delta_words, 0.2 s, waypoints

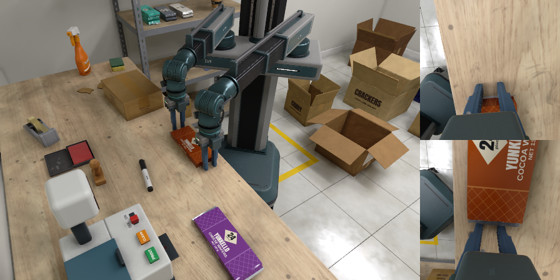R -114 677 864, -2 100 3, -85 0 -53, 22. L 6 677 663, 1 100 -2, -84 0 -54, 22. Camera 692, 1 65 76, 100 -1 0

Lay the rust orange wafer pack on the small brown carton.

R right 7 down 1 near 12 L left 5 away 9 cw 1
